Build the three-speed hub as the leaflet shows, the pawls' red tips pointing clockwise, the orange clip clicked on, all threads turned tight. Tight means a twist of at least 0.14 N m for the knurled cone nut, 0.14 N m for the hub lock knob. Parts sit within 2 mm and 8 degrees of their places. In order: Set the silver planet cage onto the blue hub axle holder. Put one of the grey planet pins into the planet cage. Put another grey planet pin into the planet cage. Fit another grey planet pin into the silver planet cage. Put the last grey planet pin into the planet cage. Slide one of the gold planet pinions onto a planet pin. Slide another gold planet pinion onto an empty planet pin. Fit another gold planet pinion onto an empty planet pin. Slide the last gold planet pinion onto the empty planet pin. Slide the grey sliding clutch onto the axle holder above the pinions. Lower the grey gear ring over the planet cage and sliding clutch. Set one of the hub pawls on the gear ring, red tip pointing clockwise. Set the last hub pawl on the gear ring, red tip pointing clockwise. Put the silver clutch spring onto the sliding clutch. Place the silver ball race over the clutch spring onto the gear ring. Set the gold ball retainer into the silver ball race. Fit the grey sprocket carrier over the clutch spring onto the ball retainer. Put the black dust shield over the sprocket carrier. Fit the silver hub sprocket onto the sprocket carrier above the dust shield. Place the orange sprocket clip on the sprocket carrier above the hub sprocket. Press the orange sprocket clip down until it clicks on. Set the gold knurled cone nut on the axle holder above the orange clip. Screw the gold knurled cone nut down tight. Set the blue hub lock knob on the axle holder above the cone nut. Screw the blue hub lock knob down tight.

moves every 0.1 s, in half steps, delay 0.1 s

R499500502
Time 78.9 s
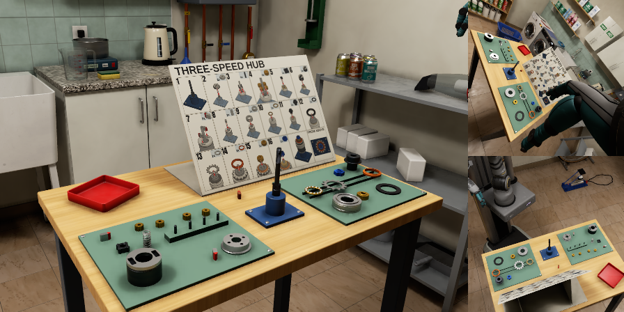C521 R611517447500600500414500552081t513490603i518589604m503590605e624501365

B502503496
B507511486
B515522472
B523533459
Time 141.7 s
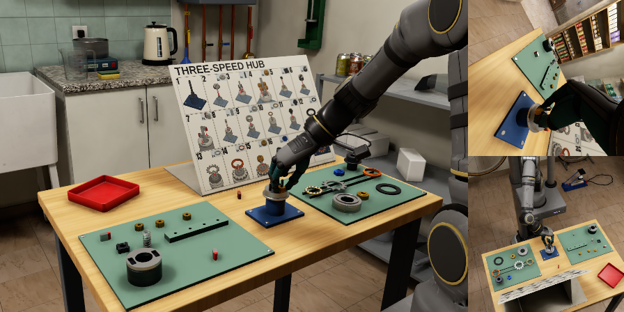C521 R524591443487594532407500463007t513526605i513553606m506537557e565505375

Rt500495500i500505500m500500502
Rt500496500m500499503
Ri500502500m500499503
Rm500499503
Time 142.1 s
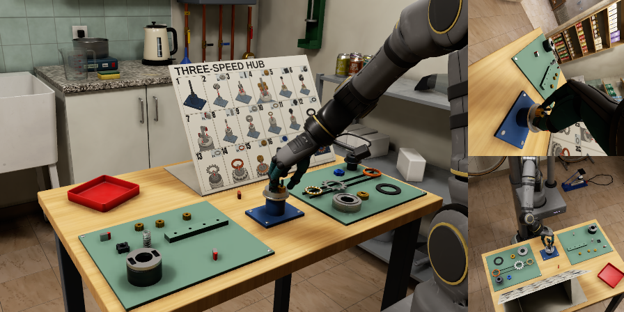C521 R524591443487594532407500463013t513522605i513558606m506536560e565505375

Rm499500502
hold
R500490497497500500500
R499468492494500498500i500499499
R492452488490500497500m500500501
R478448486487502494500
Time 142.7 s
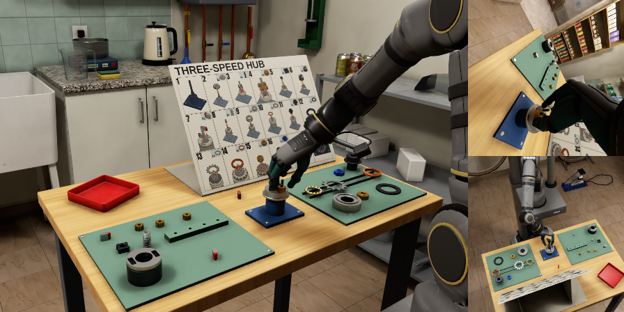C521 R524589443488594531407500463013t513521605i513557606m505536562e565505374

R454462487484502494500
R428482491480502493500
R405506497474502491500e459522541
R388528504469502490500
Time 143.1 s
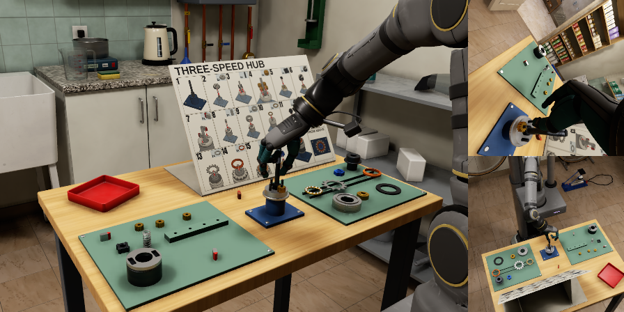C521 R517582440492597522407500464013t513521605i513557605m505536562e564504373

R379542509468502488500
R376550512466502487500
R379552509468502488500
R386554507469502490500
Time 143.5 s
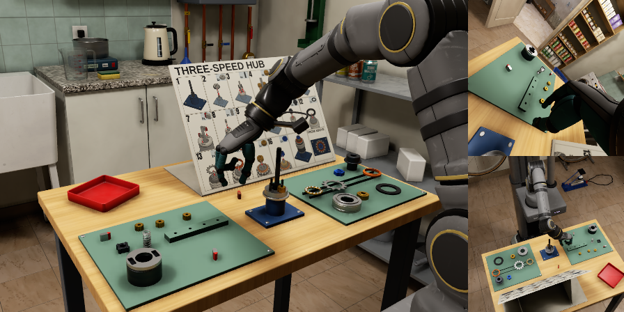C521 R495589440501600500406501465013t513521605i513557605m505536562e549516389

R404552505475502492500
R429548503481502494500
R457536500489502498500
hold
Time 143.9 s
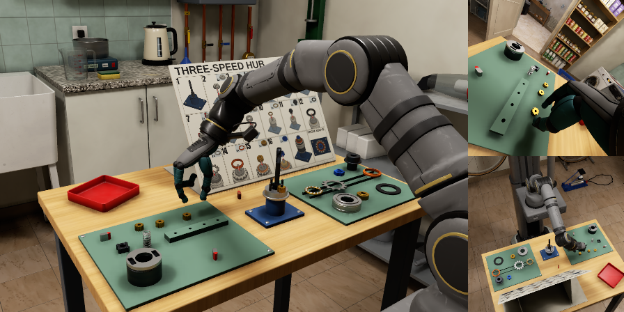C521 R480597440506599486406501466013t513521605i513557605m505536562e541528396

R494506500
hold
hold
hold
hold
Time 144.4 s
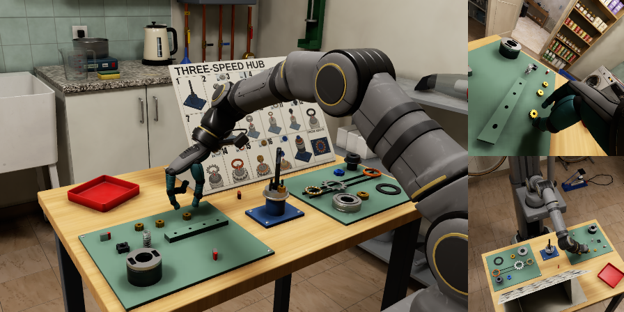C521 R477600440506598484406500466013t513521605i513557605m505536562e539531398

hold
R503498500
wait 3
R504508495
R505518491
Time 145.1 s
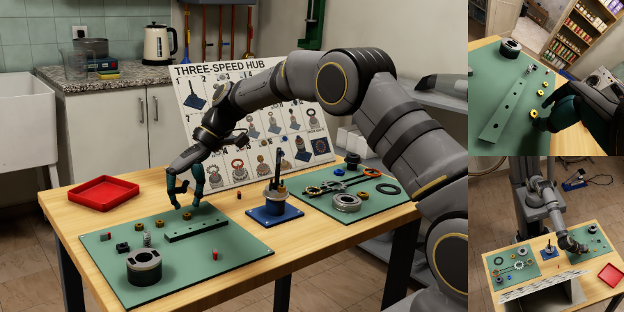C521 R477600440506598484406500466013t513521605i513557605m505536562e540530397

R505524491
R502522494
R503516497
hold
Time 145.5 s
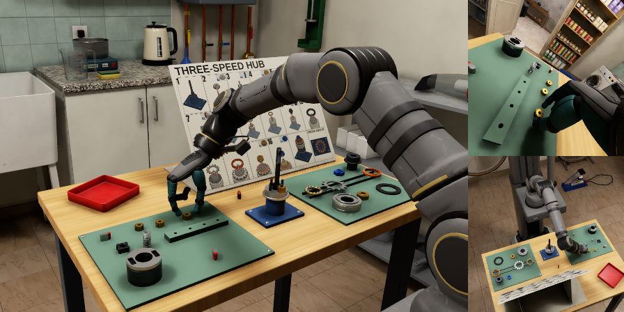C521 R478603439506598484406500466013t513521605i513557605m505536562e540530397

hold
hold
Rt500504499i500498500
Rt500506499i500496500
Rt500505500
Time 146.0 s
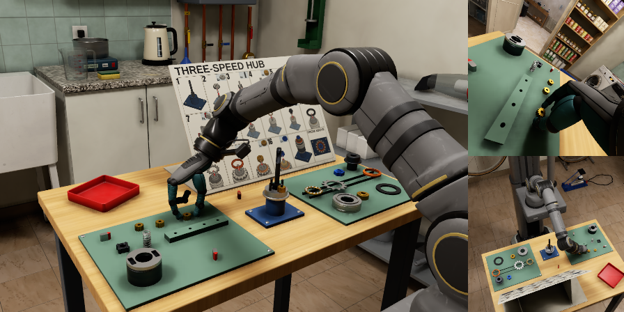C521 R478604439506598484406500466011t513523604i513556605m505536562e540530398

Rt500504500i500496500
Rt500503500i500496500
Rt500504500i500496500
Rt500501500i500499500
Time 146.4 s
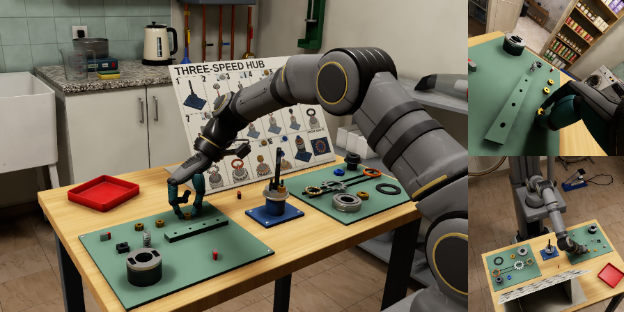C521 R478604439506598484406500466005t513527604i513552606m505536562e540530398

Rt501505498i501495498m500500498
Rt501506498i501494498m500500497
Rt500508498i501492498
Rt500507498i501493498m500500497
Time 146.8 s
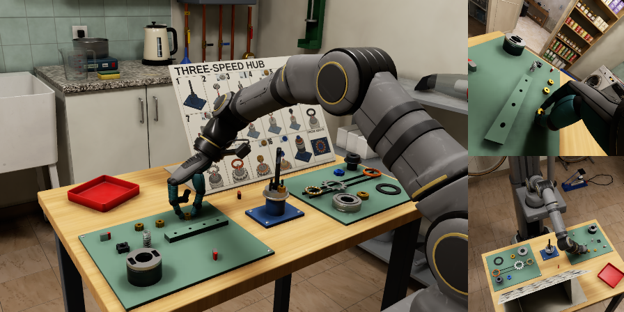C521 R478604439506598484406500466003t513528604i513551605m505536560e540530398

hold
Rm500500497
hold
R502496501
R506482502m500500498
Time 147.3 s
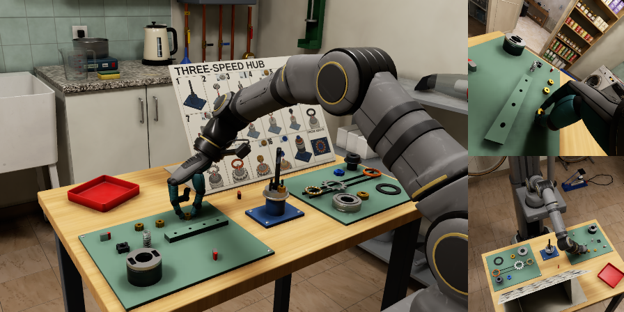C521 R478604439506598484406500466003t513528604i513551605m505537557e540530398

R513462503500498500500
R533446510500496500500
R557440517500494500500t501507498m500501498
R583440523500492500500
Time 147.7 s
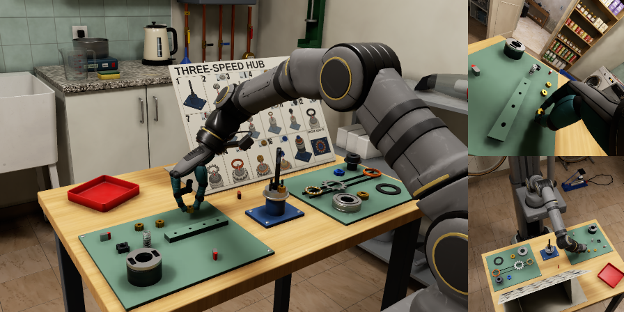C521 R480599439506599484406500465003t513528604i513551605m505537555e541528397

R599444526500492500500
R607450529500492500500
R609454530498490499500
R609460530498490499500
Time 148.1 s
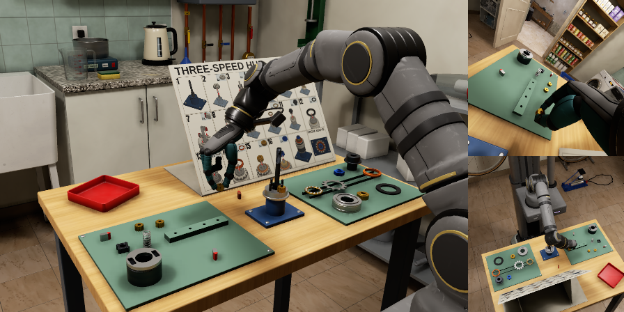C521 R496589444506599485408500461004t513528604i513551605m505538554e549523396

R603468527498492499500
R587480524500494500500
R568492519
R542508512498496499500
